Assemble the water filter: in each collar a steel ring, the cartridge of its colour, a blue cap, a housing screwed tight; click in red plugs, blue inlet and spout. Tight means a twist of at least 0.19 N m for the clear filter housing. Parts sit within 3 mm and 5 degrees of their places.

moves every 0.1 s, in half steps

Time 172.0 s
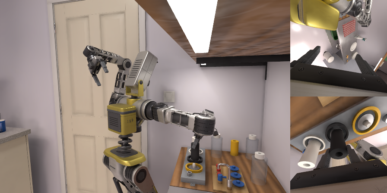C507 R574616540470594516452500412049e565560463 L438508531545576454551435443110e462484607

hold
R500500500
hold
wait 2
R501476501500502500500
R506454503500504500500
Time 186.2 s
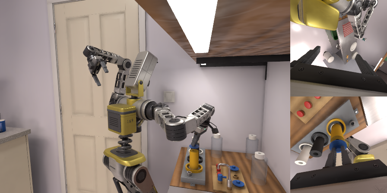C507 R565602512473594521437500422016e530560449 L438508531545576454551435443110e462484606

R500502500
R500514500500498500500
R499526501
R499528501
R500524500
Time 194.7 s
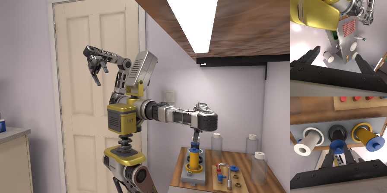C507 R574608539483599503485500401030e569556467 L438508531545576454551435443110e462484606

R513466493500498500500
R534474483500494497500
R556496471499492496508
R577516461500488494500e490506493
R589532455498484493500e491506494
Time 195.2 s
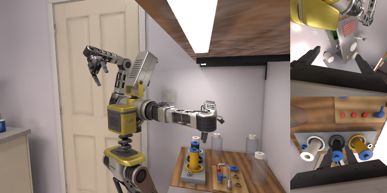C507 R588606533486599502493501400038e568556465 L438508531545576454551435443110e462484606

R593542454498480490500e497504497
R593546454500478489500e500500500
R593548454500478489500e503500503
R591550455500480489500e509500506
R589554458500482489500e513500510
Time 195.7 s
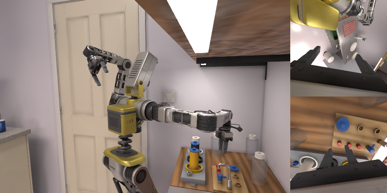C507 R612619521495600500511500401038e568557466 L438508531545576454551435443110e462484606

R583556461500484489500e516500513
R563554469500488492500e516502513
R541548481501492496500
R520530491500496497500
R507510498500498497500
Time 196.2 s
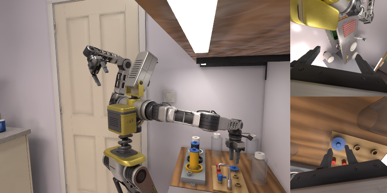C507 R625630515499600500520500402038e572558469 L438508531545576454551435443110e462484606

hold
hold
R500520500
R500538500
R499544501
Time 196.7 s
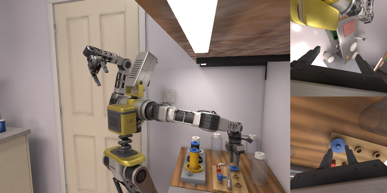C507 R625634515500600500520500402038e573558470 L438508531545576454551435443110e462484606

R500536503
R500522500
hold
hold
R500498500500500500472
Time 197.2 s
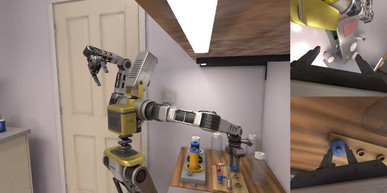C507 R625639515500600500520500402038e574558471 L438508531545576454551435443110e462484606

hold
hold
hold
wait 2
R499478501
R496456504
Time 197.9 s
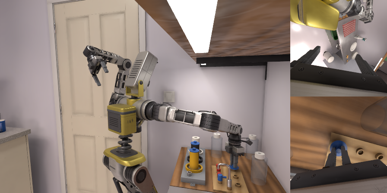C507 R624636515500600500520500402017e573558471 L438508531545576454551435443110e462484606

R485442519
R472438537
R461438551
R453442563
R447446569
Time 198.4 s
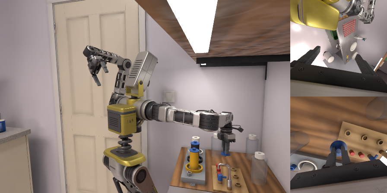C507 R616621526500600500520500402017e572557469 L438508531545576454551435443110e462484606

R446448570
R444452571
R444454574
R444456574
R444458574
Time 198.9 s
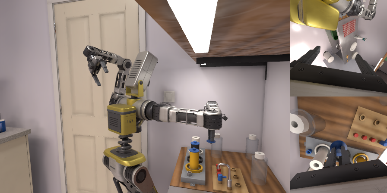C507 R599607546500600500520500402017e578557476 L438508531545576454551435443110e462484606

R444460574
R442464574e539488557 Le500500500
R446474570
R453484563
R464504546
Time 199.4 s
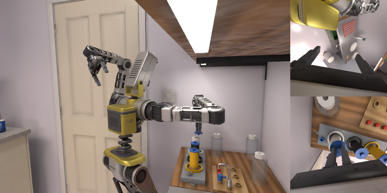C507 R585600564500600500520500402017e588555491 L438508531545576454551435443110e462484606

R478518529
R490516513
hold
hold
R500514500
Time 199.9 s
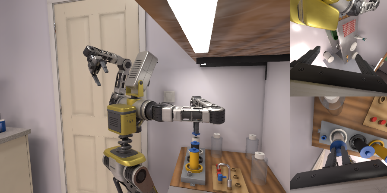C507 R583603567500600500520500402017e589556495 L438508531545576454551435443110e462484606

R499526501
R499530501
R500526500
R500516500
hold
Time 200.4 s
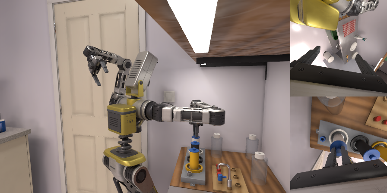C507 R583609567500600500520500402017e589558495 L438508531545576454551435443110e462484606

hold
hold
R500500500500500500514
hold
hold
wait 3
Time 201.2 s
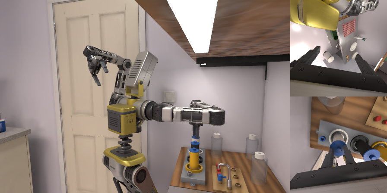C507 R583609567500600500520500402031e589558495 L438508531545576454551435443110e462484606

R508484500501500499500
R521468498
R545466494500502497500
R569474492500504494500
R590480490501504490500
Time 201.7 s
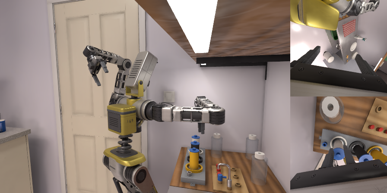C507 R594602566503600501518500402031e589556494 L438508531545576454551435443110e462484606

R602482490501506490534
R605484490503506489500
R605488490501506487500e502488507
R606490489501506484500e504490510
R606488489501506484500
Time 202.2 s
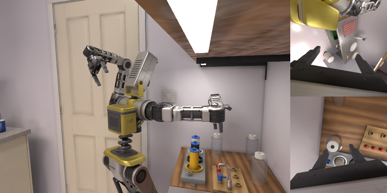C507 R622599564514599502512500401065e589554495 L438508531545576454551435443110e462484606

R605490490500506486500
R605490490501508484500
R606492492501508484500
R607492490501506484500
R607494490501506487500
